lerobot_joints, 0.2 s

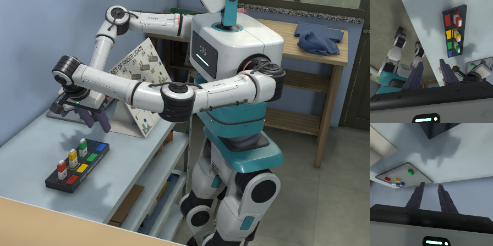R joints 98 18 -128 83 -110 93 -37, 547 -307 120, 19 -72 -66, 97 26 0, 41. L joints 92 17 -84 58 -64 99 -90, 502 45 250, -34 -32 -88, 70 -72 0, 50. Torso joints 384. Base. Camera 708 1246 962, -33 -80 -50, -93 35 4
{"right_j1.pos": 97.7, "right_j2.pos": 18.4, "right_j3.pos": -128.0, "right_j4.pos": 83.4, "right_j5.pos": -109.7, "right_j6.pos": 93.2, "right_j7.pos": -37.4, "right_grip.pos": 32, "left_j1.pos": 92.2, "left_j2.pos": 16.7, "left_j3.pos": -83.6, "left_j4.pos": 58.1, "left_j5.pos": -63.6, "left_j6.pos": 98.5, "left_j7.pos": -90.4, "left_grip.pos": 39, "t1.pos": 383.7, "forward.pos": 0.0, "left.pos": 0.0, "turn_left.pos": 0.0}

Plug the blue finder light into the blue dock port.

{"right_j1.pos": 97.7, "right_j2.pos": 24.9, "right_j3.pos": -126.0, "right_j4.pos": 77.4, "right_j5.pos": -104.7, "right_j6.pos": 91.9, "right_j7.pos": -40.4, "right_grip.pos": 32, "left_j1.pos": 88.5, "left_j2.pos": 14.1, "left_j3.pos": -80.8, "left_j4.pos": 49.0, "left_j5.pos": -59.3, "left_j6.pos": 96.7, "left_j7.pos": -89.4, "left_grip.pos": 39, "t1.pos": 383.6, "forward.pos": -0.2, "left.pos": 0.0, "turn_left.pos": 0.0}
